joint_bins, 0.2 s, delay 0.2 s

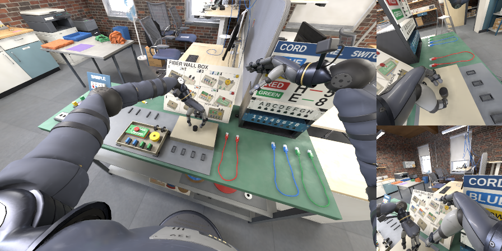R joints 56 44 -31 108 -107 58 -131, 586 -114 333, 12 75 -65, 95 11 30, 96, tips 15 -12 123, 21 106 124, 4 106 125, -13 107 122, -28 104 102. L joints 82 23 -97 57 134 -74 -53, 553 70 74, -42 -4 -91, -10 100 0, 41, tips 15 -19 124, 23 -75 125, 6 -75 125, -10 -40 66, -21 -39 59. Torso joints 705. Base. Camera 126 17 563, 64 14 -76, 21 -98 0

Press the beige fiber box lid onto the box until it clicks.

128 128 128 128 128 128 128 255 128 128 128 128 128 128 128 128 128 128 128 128 128 128 128 127 128 128 128 128 128 127 110 128 128 128 128 128 128 128 128 128 128 128 128 128 128 128 128 128 128 128
